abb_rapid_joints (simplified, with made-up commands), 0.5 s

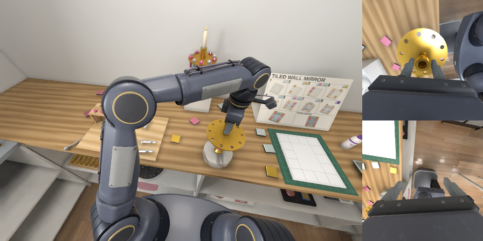R joints -3 -32 -27 88 -35 110 41, 117 -485 1192, 0 0 -100, -98 -21 0, 110. L joints -41 44 18 66 -23 89 -46, 393 -129 1097, 0 0 -100, -96 27 0, 45. Torso joints 493. Base. Head 8 49. Camera 48 9 1504, 65 9 -75, 14 -99 0
T_ROB_R: MoveAbsJ [-3.0,-32.0,-26.6,87.5,-34.9,109.9,41.3], v10, fine, tool0;
T_ROB_R: g_MoveTo 110.0;
T_ROB_L: MoveAbsJ [-40.9,43.6,17.7,66.4,-23.1,89.2,-45.6], v10, fine, tool0;
T_ROB_L: g_MoveTo 45.4;
Set_torso [493.1];
Set_base [0.0,0.0,0.0];
Set_head [8.1,49.0];

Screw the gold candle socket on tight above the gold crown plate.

T_ROB_L: MoveAbsJ [-47.8,42.6,4.8,66.4,-15.2,87.5,10.5], v150, fine, tool0;
Set_base [0.1,0.0,0.0];
